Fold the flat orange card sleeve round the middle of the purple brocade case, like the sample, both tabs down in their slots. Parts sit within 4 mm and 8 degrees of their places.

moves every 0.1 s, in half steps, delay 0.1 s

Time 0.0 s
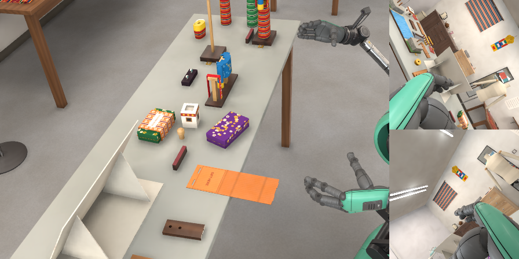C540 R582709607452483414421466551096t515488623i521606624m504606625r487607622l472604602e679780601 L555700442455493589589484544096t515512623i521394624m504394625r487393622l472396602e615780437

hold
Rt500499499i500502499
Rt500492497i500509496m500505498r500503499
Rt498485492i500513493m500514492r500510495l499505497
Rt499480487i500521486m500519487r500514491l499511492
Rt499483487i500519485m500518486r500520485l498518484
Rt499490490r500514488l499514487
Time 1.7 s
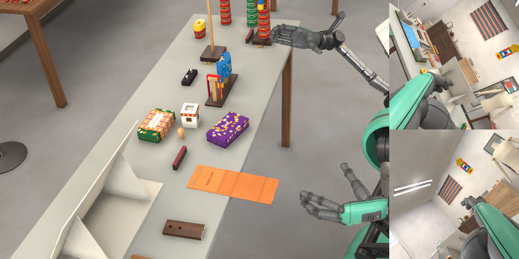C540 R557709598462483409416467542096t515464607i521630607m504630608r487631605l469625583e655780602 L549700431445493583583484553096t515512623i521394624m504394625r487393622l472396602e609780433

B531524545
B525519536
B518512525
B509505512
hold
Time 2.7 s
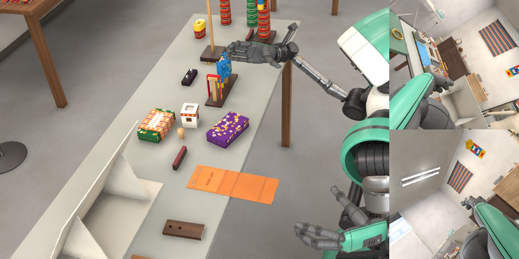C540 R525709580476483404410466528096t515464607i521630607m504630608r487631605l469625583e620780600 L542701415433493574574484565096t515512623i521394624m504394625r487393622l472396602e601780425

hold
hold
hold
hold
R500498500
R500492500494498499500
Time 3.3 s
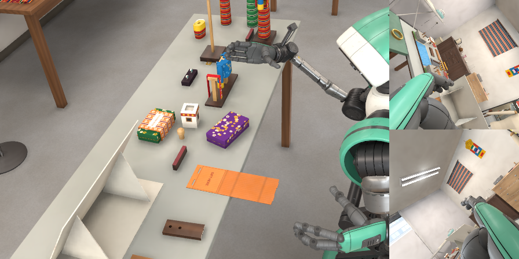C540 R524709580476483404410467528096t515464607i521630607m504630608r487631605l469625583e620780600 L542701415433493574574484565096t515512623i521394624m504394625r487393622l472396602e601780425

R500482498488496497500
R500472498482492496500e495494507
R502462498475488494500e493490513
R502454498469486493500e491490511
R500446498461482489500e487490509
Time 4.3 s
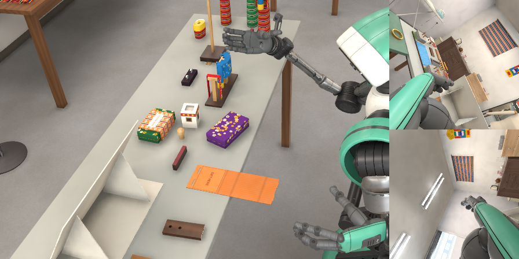C540 R524683582496430429400497509096t515464607i521630607m504630608r487631605l469626583e615775605 L542700415433493574574484565096t515512623i521394624m504394625r487393622l472396602e601780425

R483442516431454472500e480476518
R478446518429450468500e480474520
R470456519427446464500
R463466517422442461500
R455480516420442459500
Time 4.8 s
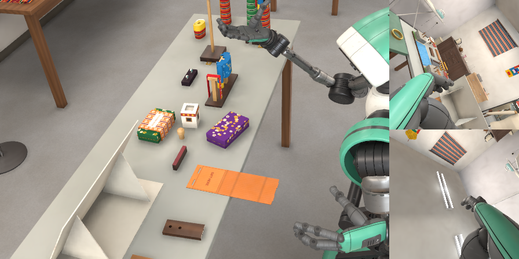C540 R518668589491401487410514458096t515464607i521630607m504630608r487631605l469626583e609768610 L542701415433493574574484565096t515512623i521394624m504394625r487393622l472396602e601780425

R449492511418442457500
R444506505416440453500
R442522499413442451500e486460523
R443536493413446449500e488458523
R447546487411452450500e488458523
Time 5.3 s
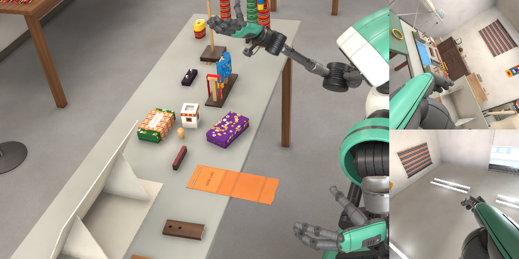C540 R501671593443430543449489415096t515464607i521630607m504630608r487631605l469626583e604758615 L542700415433493574574484565096t515512623i521394624m504394625r487393622l472396602e601780425

R450558482409458448500e490456521
R458568480409464446500e492456521
R468574477411470446500e494456521
R478578478411480448500e496458518
R488572483411490450500e495458516
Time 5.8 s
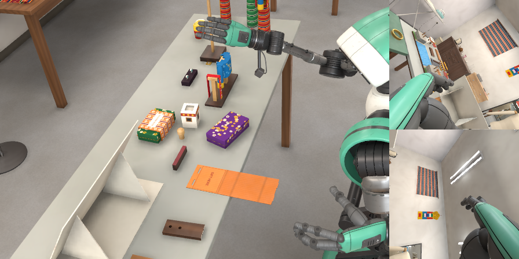C540 R488692588412509546458439432096t515464607i521630607m504630608r487631605l469626583e601747621 L542701415433493574574484565096t515512623i521394624m504394625r487393622l472396602e601780425

R497566486414496453500e497460514
R505562490418504455500e499464514
R511556491424510457500e499464512
R518554494430516458500e499466510
R522548496434520462500e501468510
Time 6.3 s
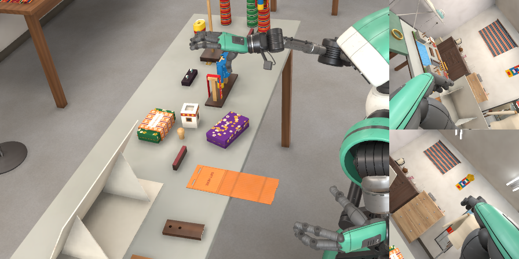C540 R490712584430569516429430489096t515464607i521630607m504630608r487631605l469626583e600737624 L542700415433493574574484565096t515512623i521394624m504394625r487393622l472396602e601780425

R524544498441522465500e501470508
R524538500447526467500e501472508
R524534502453528470500e501474506
R524528502461526473500e503478506
R524524504468524477500e502480504
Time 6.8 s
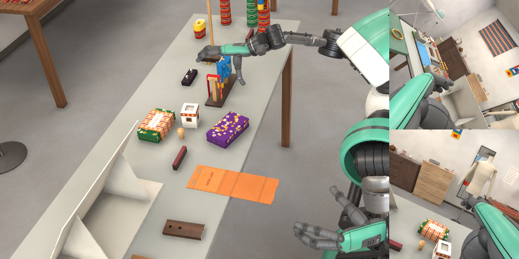C540 R497724583454588488416461538096t515464607i521630607m504630608r487631605l469626583e601730627 L542700415433493574574484565096t515512623i521394624m504394625r487393622l472396602e601780425

R522520504472524480500e502484504
R520516504478520484500e502486504
R516512503483516485500e500488502
R512508503487514489500e500490502
R508506501491510493500e500494500
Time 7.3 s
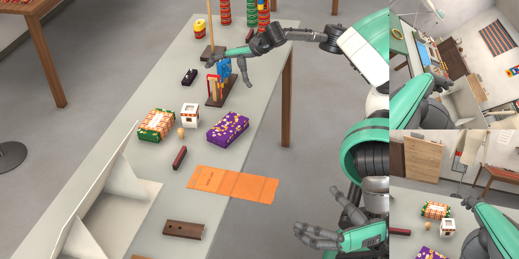C540 R503729583465590476422486561096t515464607i521630607m504630608r487631605l469626583e602726628 L542700415433493574574484565096t515512623i521394624m504394625r487393622l472396602e601780425

R506502501
hold
hold
hold
R500502500t500503504i500496504m500496504r500495504l501497504 L492504505496504502500
R500504500t500509508i500490508m500490508r500489508l503492509 L485512511492508505500
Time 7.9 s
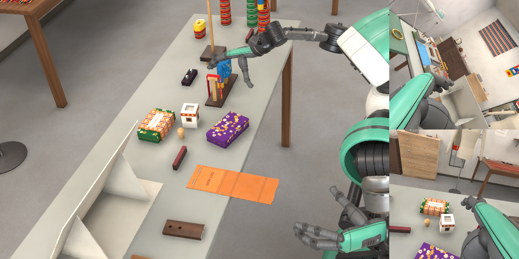C540 R504730584466590474423489563096t515464607i521630607m504630608r487631605l469626583e602725628 L542701415433493574574484565096t515512623i521394624m504394625r487393622l472396602e601780425

R500508500t500512509i500487510m500488510r500487510l503490511 L470522519489512507500
R500512500t500510507i500487509m500487509r500488509l502489510 L456532528483518510500
R500516500t500507504i500488508m500488508r500489508l500489509 L447540535479522514500
R500518500t500504503i500489507m500488507r500489507l500489508 L443542537477524514500
R500524500t500504502i500495503m500495503r500494503l500495504 L441542539475524514500
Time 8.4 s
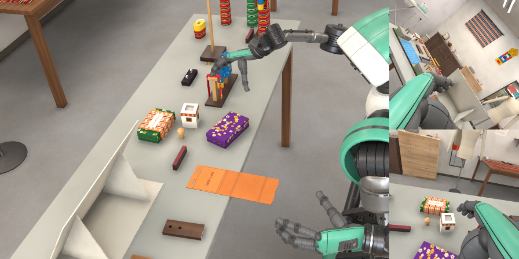C540 R504732584466590474423489563096t515477617i521614620m504615621r487615617l472612597e603726628 L533708421445498583583499555096t515512623i521394624m504394625r487393622l472396602e596784432

R500528500t500504502i500495502m500495502r500495502l500496503 L441542539475524514500
R500532500t500506503m500498501 L441544539475524514500
R500536500i500498501 L441544539475524514500
R500538500t500515504i500494502m500494502 L443542539475524514500
R500538500t500503502i500504499m500499500 L443542539475524514500
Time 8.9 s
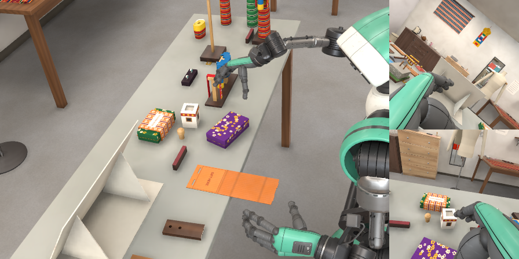C540 R504741584466590474423489563096t515484621i521602625m504607625r487607621l472605602e604730628 L518720432465512593592522532096t515512623i521394624m504394625r487393622l472396602e589787438

R500538500t500507502i500499500m500498500e508510503 L441542539475524514500
R500538500t500496499i500506498m500503499e508508503 L441540539475524514500
R500534500 L443542539475524514500
R500528500 L443542539475524514500
R500526500 L443542539475524514500
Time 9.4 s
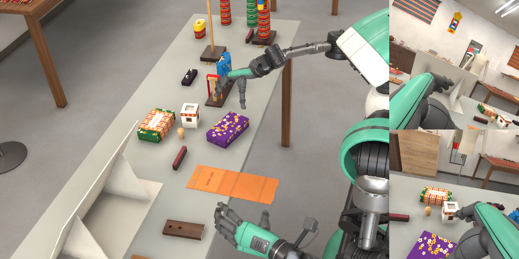C540 R504751584466590474423489563096t515489623i521603625m504606625r487607622l472604602e607733629 L503732444485530594592539502096t515512623i521394624m504394625r487393622l472396602e580786436

R500520500 L443540541475524514500e457486492
R500516500 L447538539477522514500
R500512500 L453534534479518512500
R500508500 L468524523485514509500
R500504500 L481514514490508505500
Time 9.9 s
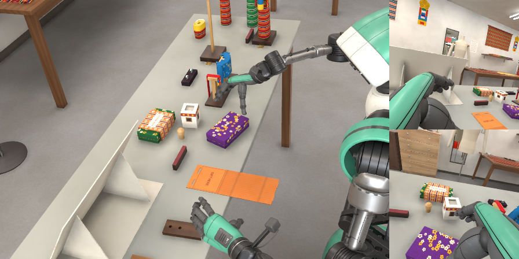C540 R504756584466590474423489563096t515488623i521605624m504606625r487607622l472604602e608736629 L489744454500548588583548473096t515512623i521394624m504394625r487393622l472396602e569782434

R502502500 L491506507496502502500
hold
hold
R500500500
hold
hold
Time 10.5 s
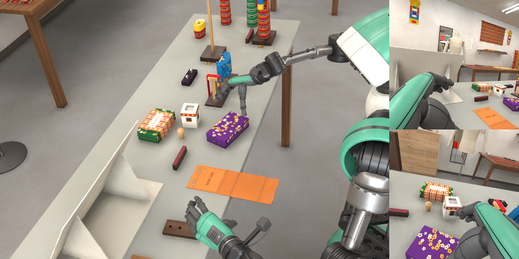C540 R504757584466590474423489563096t515488623i521605624m504606625r487607622l472604602e608736629 L486746456502552585581549468096t515512623i521394624m504394625r487393622l472396602e567781433

R498508498t500502501i500499500m500498500r500498500l500498501 L498502502496504502500
R496518496 L493506507492508505500
R492536495500498500500m500498500 L483510512489512507500
R488552495500496500500 L478514518483518510500
R488558495 L474518520477522514500
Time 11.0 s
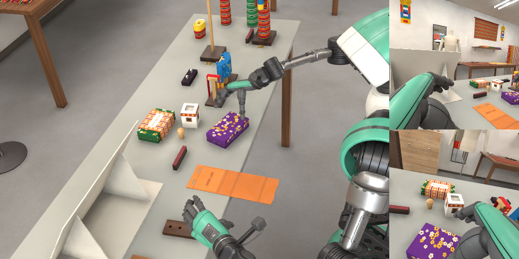C540 R503763583466590474423489562096t515490624i521600626m504604625r488604622l472602603e608738628 L484748458506558581576550459096t515512623i521394624m504394625r487393622l472396602e564779432

R492556497500498500500 L470520523477524514500
R496554496e504514496 L472520523477522514500
R498550496 L476516520479520514500
R498538498 L483512516485514509500
R500526500 L489508509490508505500
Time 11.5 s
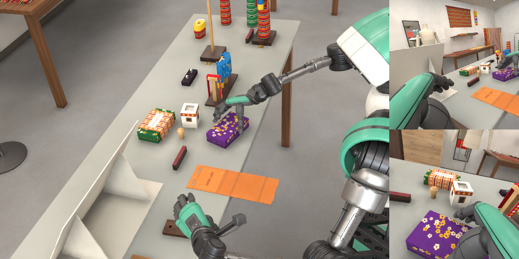C540 R501778582467591474422489561096t515490624i521600626m504604625r488604622l472602603e608743626 L477754463513574566558548435096t515512623i521394624m504394625r487393622l472396602e554772428

R500512500
hold
Ri500504499
Rt500505501m500497500r500497500l500502499
Rt500511501m500491500r500492500l500498501
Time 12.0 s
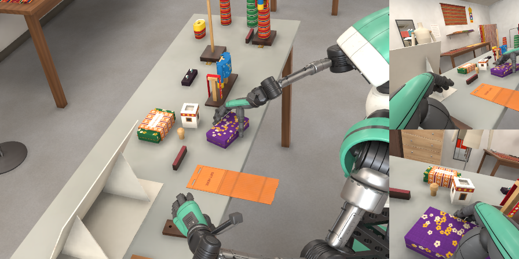C540 R501780582467590474422489561096t515490624i521602626m504604625r488604622l472602603e609745626 L476754464513576564556547432096t515512623i521394624m504394625r487393622l472396602e552770428

Rt500514500m500487500r500488500l500494503
Rt500511500m500488500r500488500
Rt500499500i500499500r500494500l500501500
Rt500510501i500494502m500499500r500501500l500507496
Rt500523501i500488503m500497500r500503500l500506497
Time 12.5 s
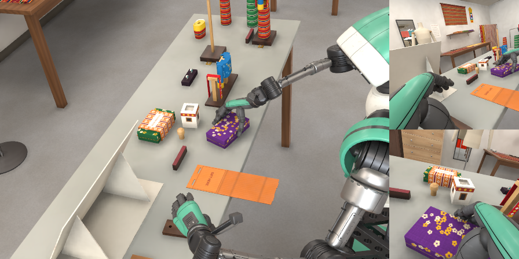C540 R501780582467590474422489561084t516498624i521602625m504593625r488592622l472600604e609745626 L476754464513576564556547432096t515512623i521394624m504394625r487393622l472396602e552770428

Rt500533499i500487503m500496500r500502500l500502499
Rt500529499m500492500r500496500l501500500
Rt500528498i500486502m501490499r500494500l500499501
Rl500499501
Rm501490500r500494501
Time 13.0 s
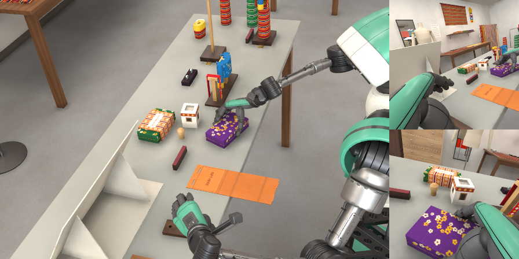C540 R501780582467590473422489561079t516503625i521599626m504595625r487594621l472604602e609745626 L476754464513576564556547432096t515512623i521394624m504394625r487393622l472396602e552770428

Ri499489502
Rt500529498l500498501
Lt517491502i501493497m500497500
Lt548461497i502480490m500484497r499493498l499498499
Lt560431479i504471482m500471491r498479491l496494496
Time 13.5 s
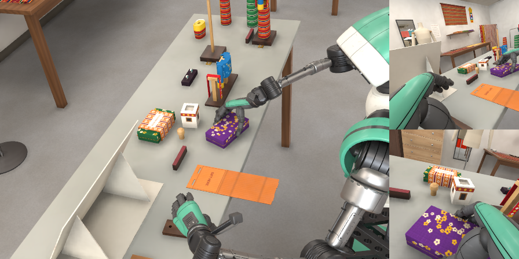C540 R501780582467591474422489561079t517502625i520598626m504594625r487593622l472601604e609745626 L476754464513576564556547432096t524508625i521392623m504392625r487393622l472396602e552770428

Lt539411459i505469476m500462482r496474486l492488490
Rt497529498i500488502r501496500l500499501 Lt499420455m500470481r496473481l491486487
Lt481449470r497483486l492487486
Lt481477487m501493492r499489490l495491490
Rl500501499 Lt490492496i500496495r499495495
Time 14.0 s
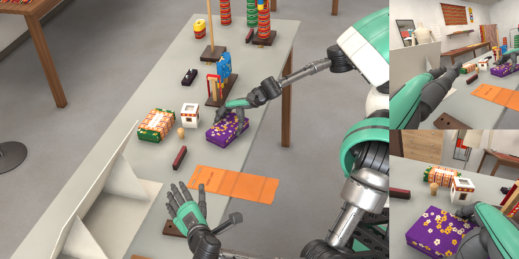C540 R501780582467591474422489561079t516502625i520598626m504594625r488593622l472601604e608745626 L476754464513576564556547432032t564402577i526360602m504349604r483359601l462382591e552770428

R502498500 Lt493496499
R502488500r501495500l499505497 L500502502496502502500r500499499
R500474496 L498504504492506505500t498499499
R495454484500496500500 L497506508487512507500t501500500
R491444465500494500500 L495510512483516510500t500500499
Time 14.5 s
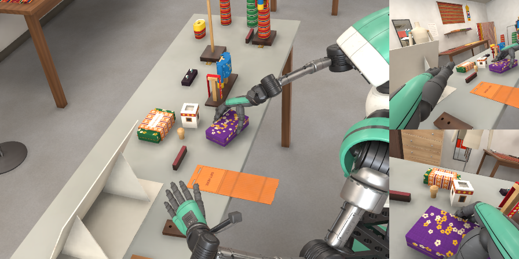C540 R501777581467591473421489561079t514502625i521598626m504595625r488594622l471606601e608744626 L476755465513579560553545429028t556396575i526359601m505347601r482355597l461380589e552769428

R481458439500488500500e456488482 L495512512477518512500
R472484414500484500500e445496469 L493514515475520514500
R469496404500482500500e442504459 L493514517473520514500
R469496402500480502500e444504455 L493514517473520516500
R471498404500480502500e446502453 L495514516475520516500
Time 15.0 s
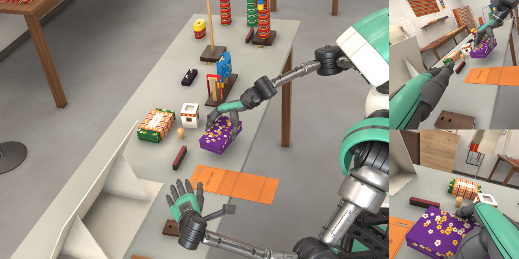C540 R494770561471591469414489550079t514502625i521598626m504595625r488594622l471606601e596742619 L474760468512592538534532412028t556396574i526359601m505347601r482355598l461380588e546764426

R471498404500482500500e447500448 L495516516475520514500
R469500404500482500500e449500442 L495516516473520514500
R470504406500484502500t501529498i500489502r500494500l501500500e453500440 L493516517473522514500
R474514416500490502500e461504443 L493514517475522514500e483476493
R480522428498494500500e469508447 L495514516475520514500e489474487
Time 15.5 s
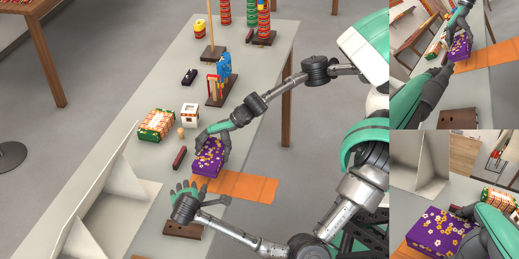C540 R485771535476591465407489535079t515502625i521598626m504595625r488594622l472606601e581742605 L472765472503599513511512401028t556396574i526359601m505347601r482355598l461379588e542759427

R485520449 L497514514477518514500e489480493
R492514473 L497512514479516512500
R497508490 L499510510485512509500
L499504508492508505500
R502498500 L500502502496504502500
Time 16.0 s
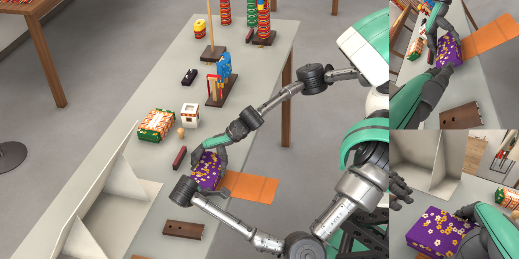C540 R482776525477590464406489533079t515502625i521598626m504595625r488593621l472606601e576744596 L470768475493600494496494400028t556396574i526359601m505347601r482355598l461379588e539754426

Ll499498497
hold
hold
hold
R498506502502498500500 L501502510
R498516504502496500500 L500504522
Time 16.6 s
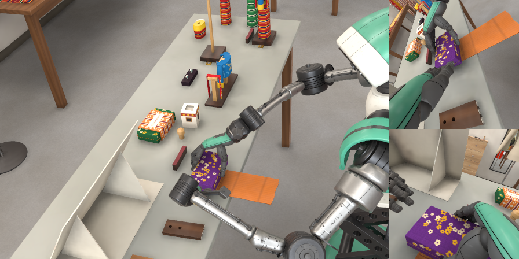C540 R482776525477590464406489533079t515502625i521598626m504595625r488593621l472606601e576744596 L470769475492599493495493400028t556396574i526359601m505347601r482355598l460379588e538754426

R498520504 L499510538
R500516504 L500512548
R502508500 L502510542
L500506526
L501502512
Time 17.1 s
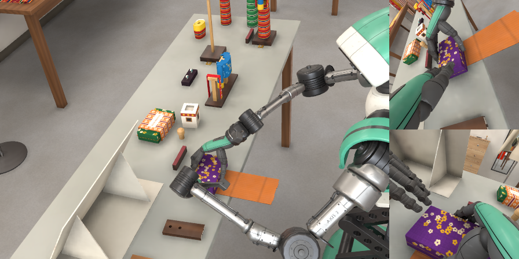C540 R482780526477591464406489532079t515502625i521598626m504595625r488593621l472606601e577746596 L470771485492599493495493400028t556396574i526359600m505347601r482355598l460379588e537756430

L500500504
hold
hold
R500502498t501522500i499492502m500492500r500495500l500499501 L501504508
R500500498t500507500i500497500m500497500r500498500l500499500 L501510516
Rt500499500i500499500m500501500r500501500l500501500 L501514516
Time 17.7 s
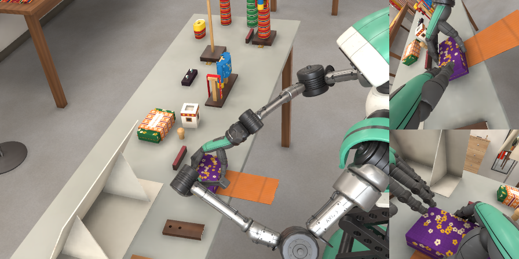C540 R482780526478591464406489532080t516502625i521600626m504595625r487593621l472606601e577746596 L470773488492599494495493400028t556396574i526359600m505347601r482355598l460379588e536756432

R500500500i501500500m500502500r500502500l500503498 L501518510
Rt500500501i500501500m500503500r500503500l500503498 L500520502
R502498500t500500501i500503499m500503500r500503500l500504497 L500520498
R502486502t500494500i500506497m500507500r500507500l500505496 L502516496m500501501
R505472508t500491499i500509496r500508500 L502516496i501498497m500501502
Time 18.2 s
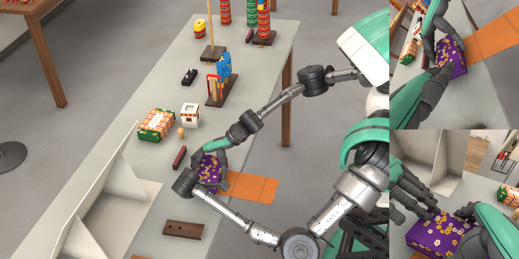C540 R482779526478591464406489532086t516499625i521601626m504598625r487597622l472609599e577746596 L470777489492600494495494400030t556396574i526358599m505345600r482355598l460379588e537758432

R517452515498498498500i500506498m500505500l500502499 L500514498i501498497m500501502
R536440521496496498500i500502500r500503500l500498501e514478541 Lm500502503
R564454524492494497500i500497502l500496503e531488559 L502510500496500498500i501499498m500504505
R591478526488492495500i500496502l499496503e552508568 Li502499498
R603492525483490493500t499500500i500496502l499496503e566516568 Li502499497
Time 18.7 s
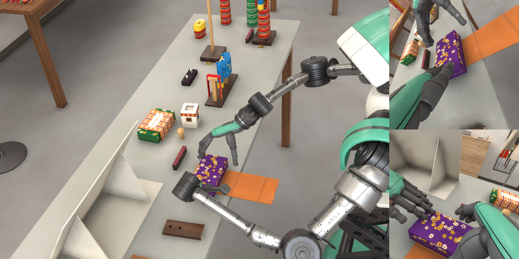C540 R493768530480589459405492529096t516490624i521607624m504604625r487604622l472609599e581743604 L471778489492600497495496400031t556396574i526357597m504344598r482355598l460379588e538759432

R606496523481490494500l500496503e574516566 Li502499497m500505506
R606504519481490494500l500496503e580516561 Li502500497
R606512515481490494500e585516555 Li502499496m500506507
R605520509479490494500l500497502e591516548 Li501500498
R605530505477492494500l500499501e598516541 Lm500507508
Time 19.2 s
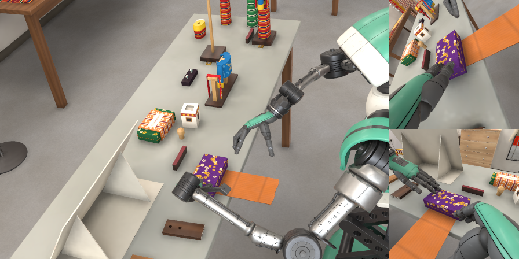C540 R522768534487582443402500522096t515490624i521602626m504604625r487604622l472604603e601747621 L471778489492600497495497400031t556396574i528356595m504344599r482355598l460379588e538759432

R596546497476494496500e601520531 Li499502503
R584562493476498498500e596524518 Li499502504m500508509
R553582487482506504500 Lm501508509
R520594478489512507500 Li499501501
R498584460493512507500 Li499500500m501509510
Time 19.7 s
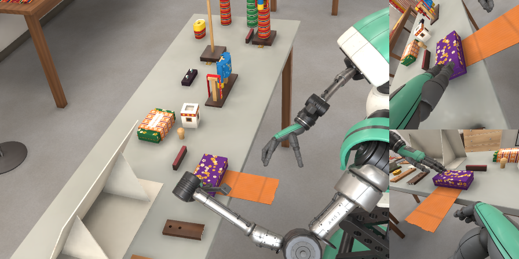C540 R543784531486569429402503522096t515490624i521601626m504604625r487604622l472602604e627754627 L471778489492600497495497400031t556396574i527357597m504345600r482355598l460379588e538759432

R485562445497508506500
R476532434 Lm501509510l500497497
R472502430502502500500e447542446 Lm501510510
R476456454504500502500e441512469
R480416484506498501500e441484495
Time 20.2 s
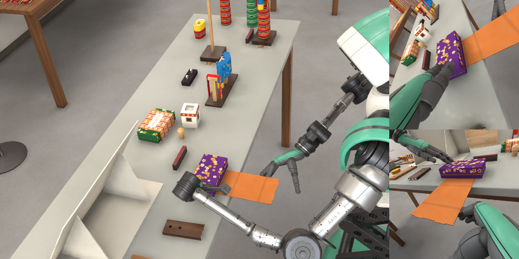C540 R538793516481567429404500526096t515490624i521601626m504604625r487604622l472602604e623771613 L471778489492600497495497400030t556396574i526357597m504345600r482355598l460376585e538759432

R476398498512494499500i500503499e426464505 Lm502510511
R468394499518490496500t500498499i500505498m500502500r500502500l500502499e409450498 Lm502510511
R453400496526490496500i500506498m500503500r500503500l500503498e396440485 Ll500501500
R441410495532494499500i501506498r500502500e391434472 Lm502510510
R437426494533504505500i500504499e402438461 Ll500501501
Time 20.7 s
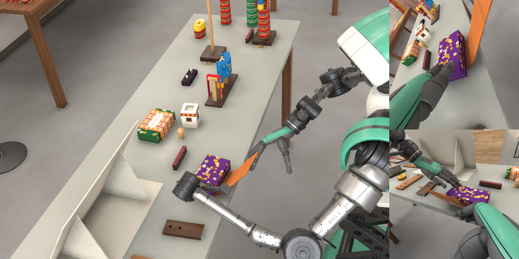C540 R528767515486579440402498520096t515489623i521604625m503605626r487607622l472603603e601761611 L471777489492600497495497400030t556396574i526357597m504346602r482355598l460377585e538759432

R439444493531512511500t500499500i500501500e420446457
R441462495530514517500i500499500m501501499l499502499 Lm502510510
R444476497528516520500
R446484501526518522500 L500510498m502511510
R448490503524518524500
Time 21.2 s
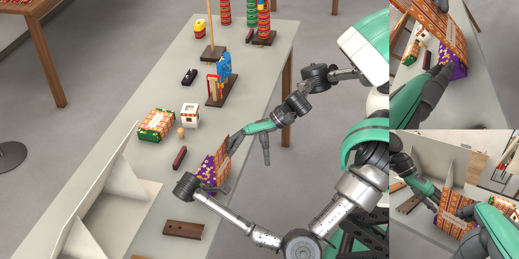C540 R512755515470589467406479528096t515487623i521603625m504606625r487607622l472604603e580747601 L471778489492600498495497400030t556396574i526357597m504346602r482355598l460377585e538759432

R448498507524516526500
R447506509524514526500i500504499e482480481 Lm502511511
R443514513522510526500m500499501e487484487 L502506500m502512511
R441522517522508526500r500501500e491492489 L502498500m502512512
R445534517520508516500r500502500 L500486502
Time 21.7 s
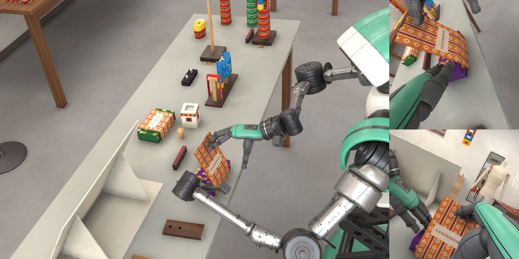C540 R496757519446584492419451531096t515488623i521605624m504607625r487606622l472604602e574742594 L471777489492600497495497400029t556396574i526357597m504348603r482355598l460377586e538759432

R449538517517506507500 L500478500m502511510
R455542514510506495500 L501478492m501507507
R461544513505506484500 L500480480m500503503
R469540511500504474500r500499500 L499482466i501500500m499494495
R477536510495502466500e492492483 L498484456m499491492
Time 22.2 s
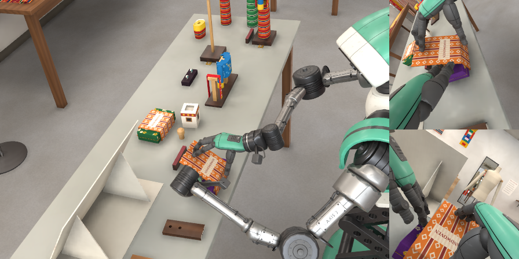C540 R484768524449586505419450530096t515488623i521606624m504606626r487608622l472604602e572743589 L470772487492600494495494400024t556396574i526357597m506358613r482355598l460377586e536757432

R486528505491502465500m499500499e493490485 L499482462m499491491
R490520503489502465500e493490485 L500478478m499494493
R494518503489500467500e489482487 L501478494
R496514502489500471500e489474491 L500484504
R500508500492500479500e492476495 L501492506m500499499
